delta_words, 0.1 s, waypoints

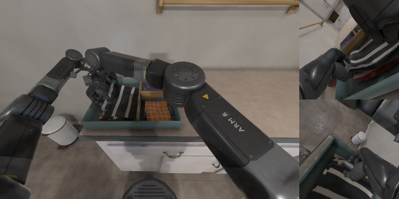R -226 360 350, 28 96 -1, -96 28 1, 17, tips 15 24 124, 16 69 125, 6 44 74, -10 40 66, -21 39 60. L -224 360 517, 28 95 16, -96 28 1, 16, tips 15 -25 124, 15 -69 125, 6 -43 74, -10 -41 66, -21 -39 59. Base. Head 0 42. Camera 435, 0 69 72, 100 0 0

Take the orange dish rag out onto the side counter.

R left 4 up 8 open 4t500497500i499503500m500500501r500500500l500499499 L left 4 up 8 open 5t500503500i500497500m500500500r500500500l499500500 B500500500 E500496
